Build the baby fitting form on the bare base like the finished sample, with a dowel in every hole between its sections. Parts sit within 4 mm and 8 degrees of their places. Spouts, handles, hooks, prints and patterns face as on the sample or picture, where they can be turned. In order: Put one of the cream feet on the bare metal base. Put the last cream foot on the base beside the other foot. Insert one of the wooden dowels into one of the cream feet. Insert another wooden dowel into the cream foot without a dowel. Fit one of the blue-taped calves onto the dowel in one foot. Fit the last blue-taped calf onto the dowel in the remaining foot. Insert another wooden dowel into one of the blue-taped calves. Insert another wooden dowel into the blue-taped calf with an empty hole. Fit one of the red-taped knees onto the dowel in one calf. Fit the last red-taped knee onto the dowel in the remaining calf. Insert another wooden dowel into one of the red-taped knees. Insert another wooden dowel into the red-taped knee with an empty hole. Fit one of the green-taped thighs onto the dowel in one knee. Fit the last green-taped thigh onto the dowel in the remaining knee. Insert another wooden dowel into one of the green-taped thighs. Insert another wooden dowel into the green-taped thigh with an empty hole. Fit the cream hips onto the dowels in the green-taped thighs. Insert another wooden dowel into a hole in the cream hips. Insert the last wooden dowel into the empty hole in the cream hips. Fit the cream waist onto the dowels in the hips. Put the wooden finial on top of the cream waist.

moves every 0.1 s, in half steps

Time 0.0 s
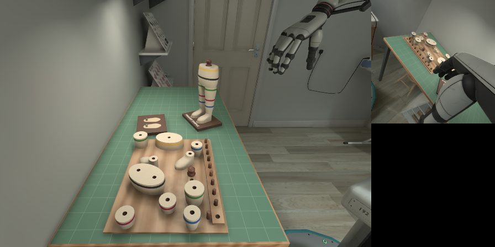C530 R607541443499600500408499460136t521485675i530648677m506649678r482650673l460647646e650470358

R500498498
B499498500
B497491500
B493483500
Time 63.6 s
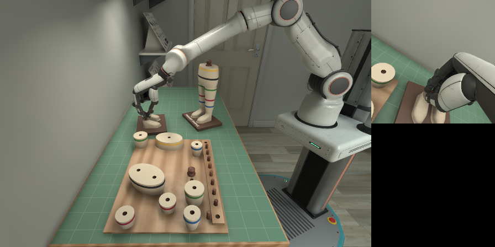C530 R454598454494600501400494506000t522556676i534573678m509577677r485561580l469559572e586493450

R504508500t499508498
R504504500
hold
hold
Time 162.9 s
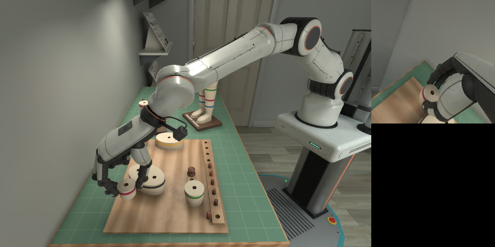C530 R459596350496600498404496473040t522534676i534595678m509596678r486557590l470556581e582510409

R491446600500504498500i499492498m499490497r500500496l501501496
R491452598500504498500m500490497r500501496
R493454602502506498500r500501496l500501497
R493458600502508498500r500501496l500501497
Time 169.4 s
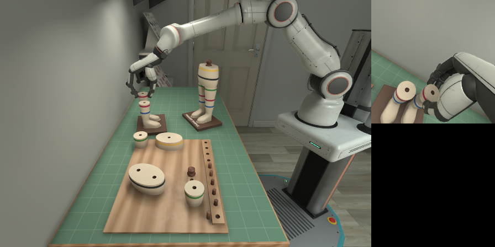C530 R449580470495600501400495505039t521535676i534595677m509595678r486560579l469560572e585494456

R508526501
R508526501
R510528501
R510528501
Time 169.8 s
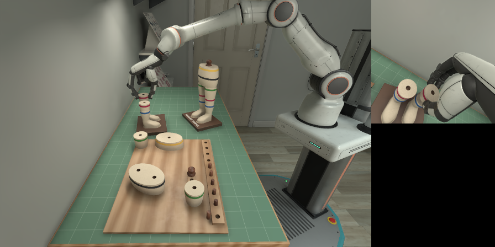C530 R450581470495600501400495505039t521535676i534595677m509596678r486560579l469560572e585494456

R508532499
R508536499
R508538499
R508534499
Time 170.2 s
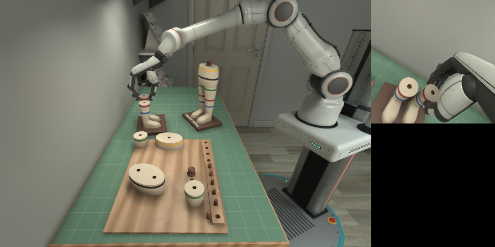C530 R450583470495600501400495505039t521535676i534595677m509595677r486560579l469560572e585494456

R508538499
R508540499
R510540499
R510538499
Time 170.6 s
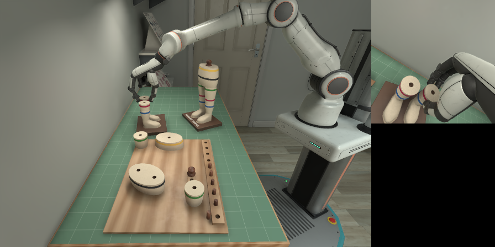C530 R451585470494600501400494505039t521535676i534595677m509596677r486560579l469560572e585494456

R500498500500500500500
R500498500500500498500
hold
hold
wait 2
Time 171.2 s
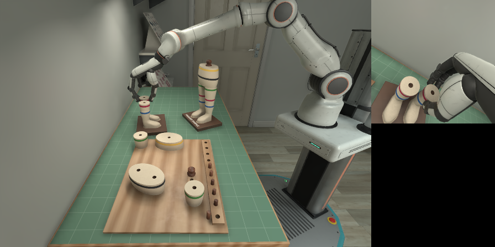C530 R450585470495600502400495505039t521535676i534595678m509596678r486560579l469560572e585494456

R504500500500500498500t502514498i499494499m500492498r500501500
Rt501506499i500497499m500497499
Rt500499500i500501500m500501500r500499500
R504498500r500499500
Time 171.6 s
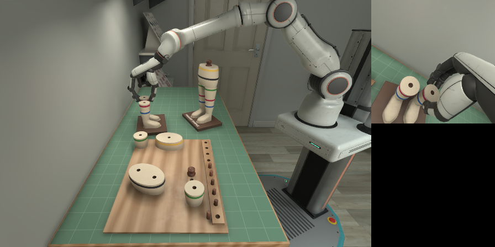C530 R450585470496600502400496505041t521533676i534596678m509596678r486560580l469560572e585494456

R504496500t500499500i500502500m500502500
R504494500t500498500i500502500m500502500
R502488500t500495500i500505500m500505500r500500501l500500501
R502482500t500491500i500511500m500511500r500499502l500499502
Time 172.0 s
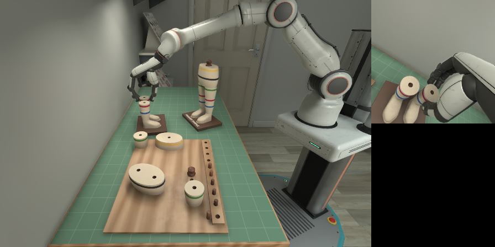C530 R451584470496600502400496505047t521531676i534599678m509600678r486560580l469560572e585494456

R502470498t500494500r500498509l501497508
R504462498t500496500m500506500r500498507l501498505
R502464498m500501500l501498507
R502474500r500500503l501499506
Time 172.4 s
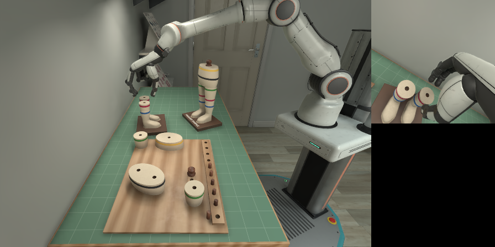C530 R451577470496600502400496505063t521525676i534609678m509609678r486557587l469557579e587493456

R502486500r500500503
Rr500500503
Rr500500503
Rr500500503
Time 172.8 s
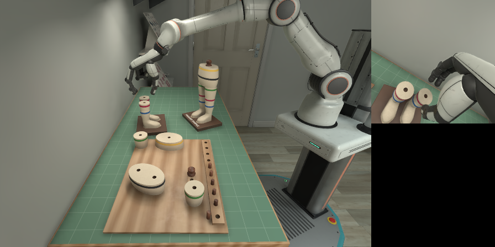C530 R451576470496600502400496505063t521524676i534609678m509609678r486557592l470556584e587493456

R504498496t500502500i500498500m500497500
R513496487t500508500i500492500m500491500
R527492472t500511500i500489500m500488500
R545490452t500511500i500489500m500488500
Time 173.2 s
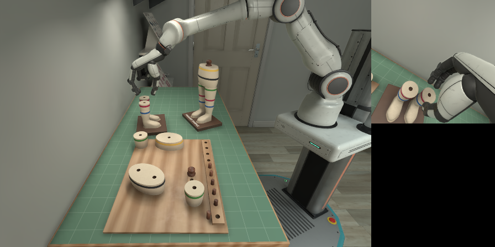C530 R454575466496600501400496505045t521533676i534600678m509599678r486557593l470556584e589490455

R560490433t500509500i500489500m500488500
R569494420t500508500i500490500m500495500
R574498418498500500500t500508500i499496500m500495499
R574506416t500502500i499496500m500497500
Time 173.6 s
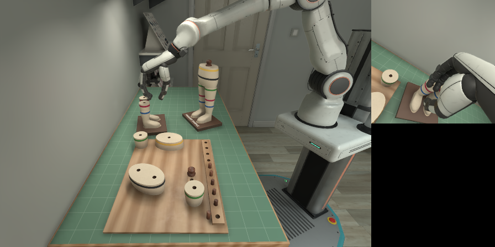C530 R469575449495600501400495505026t521543676i534590678m509590678r486557593l470556584e602480448

R574512416t500503500
R572520418500498498500t501500500i500499500m500499500
R571524420t501507498i500497499m500497498r500500498l500500498
R569528422498498500500t500499500i501500500m500500499r500500501l500500501
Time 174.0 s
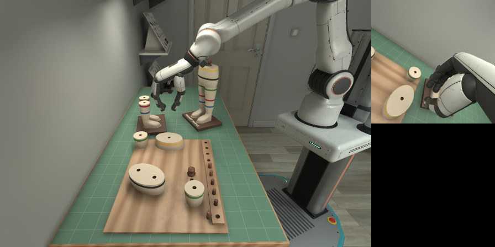C530 R484579431494600501400494505020t522546675i533587677m509587677r486557592l469556583e614474443

R569530422t500504499i500498499m500498499r500500499l501500499
R571534422t500509498i499496499m500496499r500501496l501501497
R569536422t501515496i499493498m500493498r500500496
R569538422r500500496l501501496
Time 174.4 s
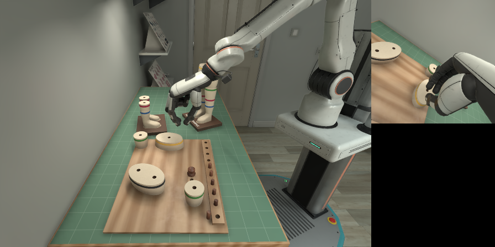C530 R499587413494600501400494504004t522556673i533582676m509582675r486558589l470557581e621471439

R569536422t499491503i501505502m500505502r500500503l500499504
R571536422498500500500r500500503l500498504
R569534424
R565530428r500500502l500500501
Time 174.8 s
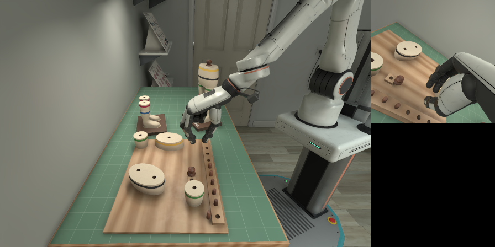C530 R514594396493600501400493504021t521546676i534588678m509587678r486557592l470555584e626470436

R562526431
R547518448
R531512467498498498500
R515506485
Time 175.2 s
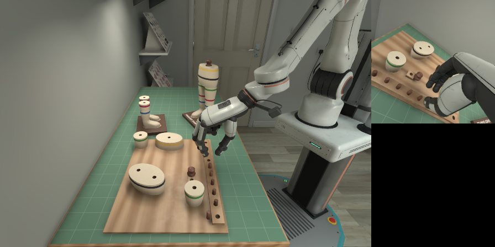C530 R523598386493600501400493504022t521545677i534588678m509588678r486557593l470555584e628471432

hold
hold
hold
hold
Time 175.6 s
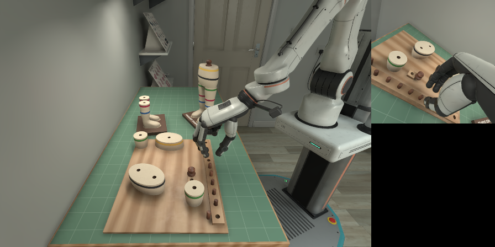C530 R523598386494600501400494504022t521545677i534588678m509588678r486557593l470555584e628471432

hold
hold
R500498504
hold
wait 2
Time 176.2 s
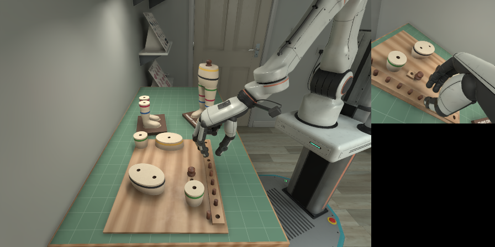C530 R523598386494600500400494504022t521545677i534588678m509588678r486557593l470555584e628471432

R502510498t500503500i500498500
R500524496t501507498i499496499m500498499r499500499l501500498
R500542496t500503500i500498500m500499500r499500500l501500500
R500550496t500499500r500500501
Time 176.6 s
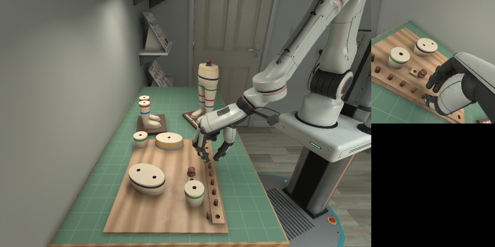C530 R523605385494600501400494504015t522549676i533585678m509586677r486557593l470555584e624472430

R502544498l500500501
R502530500
R502514502m500499500
hold
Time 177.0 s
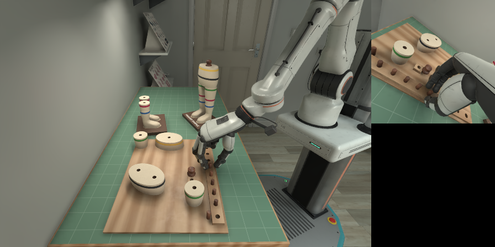C530 R523611385494600501400494504018t521547676i534586678m509586678r486557594l470555585e620474427

hold
Rt500502500i500496499m500498500
R500496502t500504500i500494499m500496500
Ri500495500m500496500
Rt500504500i500496500m500496500
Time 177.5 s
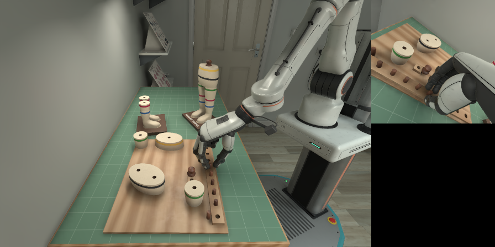C530 R522611385494600501400494504010t521550676i534581678m509582678r486557594l470555585e620474427

Rt500503500i500496500m500496500
Rt500503500i500495500m500496500
Rt500504500i500496500m500495500
Ri500496500m500495500
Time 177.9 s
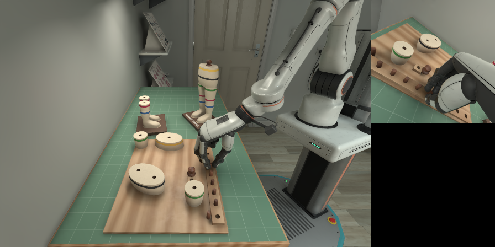C530 R522611385494600501400494504003t521553677i534576678m509578678r486557594l470555585e620474427

Rt500500499i499499500m500500499
Rt500504499i499498499m500499499r500500499l500500499
Rt501508497i499497498m500498498r500500496l501500496
R502496500t501510497i499496498m500496498
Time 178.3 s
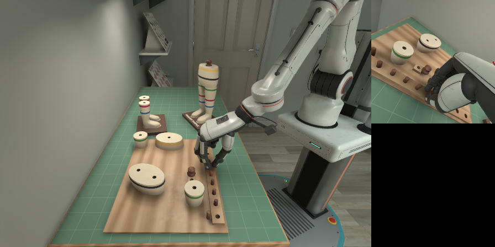C530 R522611385494600501400494504001t521554676i534575678m509577678r486557593l470555583e620474427

R502482502r500500496l501501496
R497466506i499495499r500500496l501501496
R484450519r500500496
R469440535r499501496l500501497
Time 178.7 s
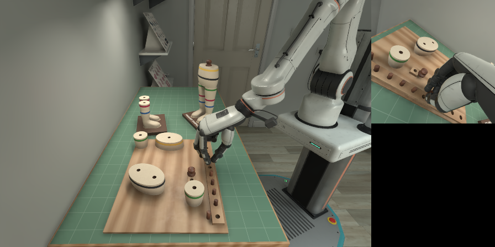C530 R521604386494600501400494504000t522555676i534575678m509577677r486557587l470556578e623472430

R451438554r499501496l500501497
R440442565
R435448570500502500500i499497498r500501496l500501497
R433450572
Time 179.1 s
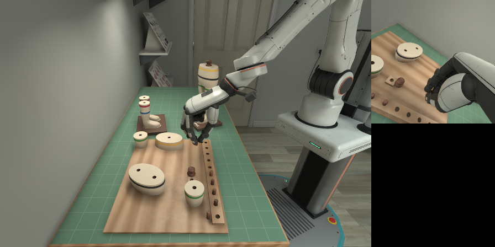C530 R509592399494600500400494504000t522555676i534574678m509577677r486558583l469558575e624471436

R431452574
R431456576r500502498l500501498
R431458576
R431460574
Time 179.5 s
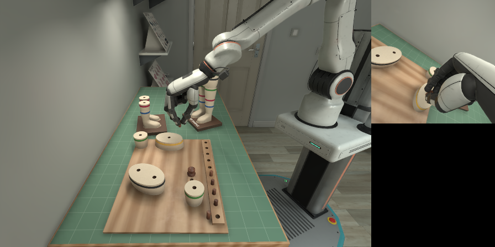C530 R493582415495600500400495504000t522555676i534575677m509577677r486560580l469559572e620472439

R431464576
R431466578502502502500
R429468578
R429470576
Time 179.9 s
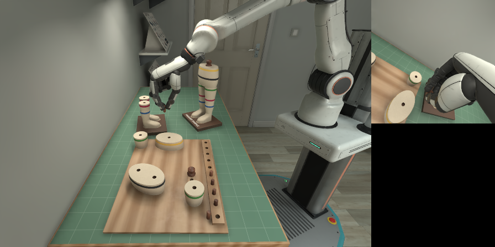C530 R478575432495600500400495505000t522555676i534575677m509577677r486560580l469559572e611475443

R429474578
R431480578
R433488574
R438494569
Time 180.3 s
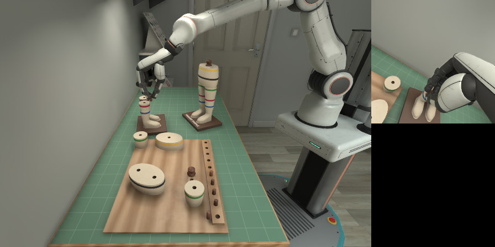C530 R462571449495600500400495505000t522555676i534575677m509577677r486560580l469559572e599482448

R453504550
R471510532
R489506513
hold
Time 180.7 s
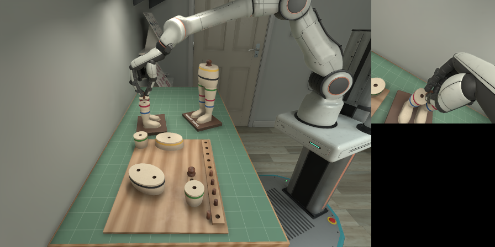C530 R454573457495600500400495505000t522555676i534575677m509577677r486560580l469559572e592488451

hold
hold
hold
hold
R504498498
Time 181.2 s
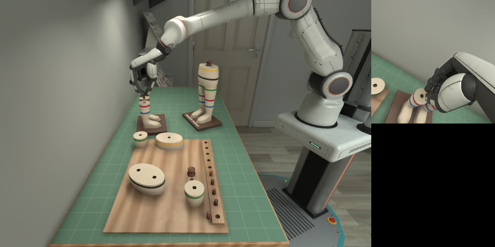C530 R454573457494600500400494505000t522555676i534575677m509577677r486560580l469559572e592487451

hold
hold
R502498498
hold
R502500498
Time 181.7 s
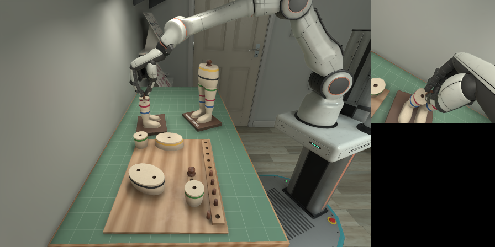C530 R454573456494600500400494505000t522555676i534575677m509577677r486560580l469559572e592487451

R502504496
R503506494
R503508492
R503508494
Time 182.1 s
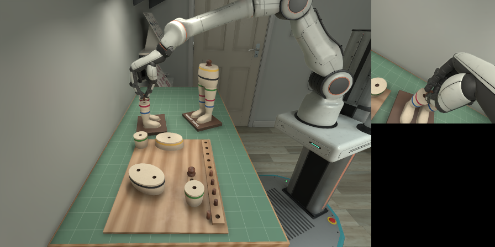C530 R454575455494600500400494505000t522555676i534575677m509577677r486560580l469559572e592487450

R502508496
R502508498
R502510498
R502510498
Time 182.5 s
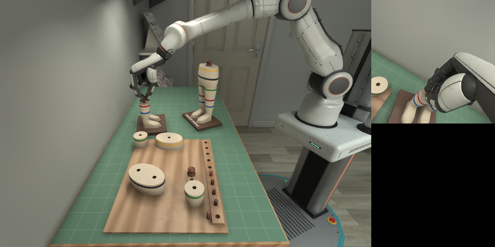C530 R454577455494600500400494505000t522555676i534575677m509577677r486560580l469559572e591488450

R504508500
R504506500
R504508500
hold
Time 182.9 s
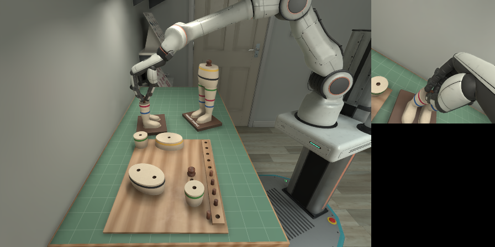C530 R454578455493600500400494505000t522556675i534575677m509577677r486560580l469559572e591488450

R502498500500500500500
hold
Rt500506498i499497499m499495498r499501499
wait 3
Rt501507498i499496499m500497499r500501500
Rt500503499i499500500m500500499r500499502l501499502
Rt500495500i500507500m500507500r500497509l501497508
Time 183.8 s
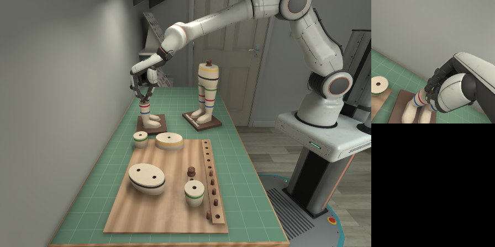C530 R454578455494600500400494505000t522556675i534575678m508577677r486561580l469559572e591488450

Rt500490501i500511501m500511501r500497508l501498508
R502496500t500489501i501513501m501510501r500498511l501498509
R502492500i500508500l501499506
R502480500r500499504
